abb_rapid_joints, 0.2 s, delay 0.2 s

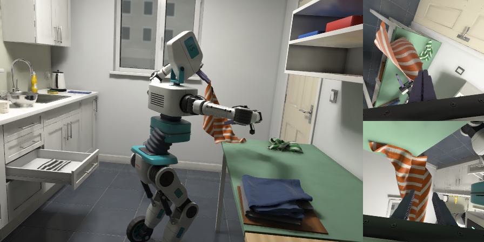R joints 88 80 -98 112 -23 52 -85, 405 -160 969, 8 94 -34, -100 8 0, 50. L joints 118 60 -67 114 114 -74 147, 423 120 1217, 49 -62 -61, 81 5 59, 2. Torso joints 286. Base. Camera -927 -1544 1353, 55 81 -20, 83 -55 7
T_ROB_R: MoveAbsJ [88.2,79.9,-97.8,111.9,-22.7,52.3,-85.4], vmax, fine, tool0;
T_ROB_R: g_MoveTo 49.6;
T_ROB_L: MoveAbsJ [118.4,60.0,-67.4,113.9,114.0,-73.6,146.7], vmax, fine, tool0;
T_ROB_L: g_MoveTo 1.9;
Set_torso [285.8];
Set_base [0.0,0.0,0.0];

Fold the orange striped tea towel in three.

T_ROB_R: MoveAbsJ [88.2,80.0,-97.8,112.0,-22.7,52.1,-85.4], vmax, fine, tool0;
T_ROB_L: MoveAbsJ [118.4,59.8,-67.5,113.9,113.9,-73.6,146.9], vmax, fine, tool0;
T_ROB_L: g_MoveTo 0.0;
Set_base [-32.5,-2.7,10.8];
